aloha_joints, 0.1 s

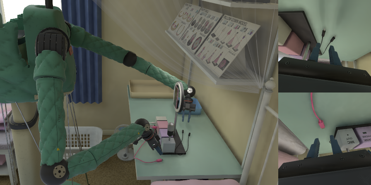R joints -3 39 -22 118 15 -67 34, 631 -307 76, 55 2 -83, -4 100 0, 33. L joints 65 15 -88 48 111 -67 -93, 914 -7 84, -23 -52 -82, 91 -41 0, 28. Torso joints 873. Base. Camera 211 -1445 959, 22 89 -40, 97 -22 5
[1.131, 0.263, -1.532, 0.842, 1.945, -1.177, -1.619, 0.25, -0.056, 0.674, -0.388, 2.058, 0.270, -1.178, 0.599, 0.30, 0.873, 0.000, 0.000, 0.000]

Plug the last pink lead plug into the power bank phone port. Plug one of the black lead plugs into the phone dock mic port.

[1.128, 0.256, -1.538, 0.835, 1.946, -1.186, -1.643, 0.25, -0.055, 0.675, -0.388, 2.060, 0.270, -1.180, 0.599, 0.30, 0.872, 0.000, 0.000, 0.000]
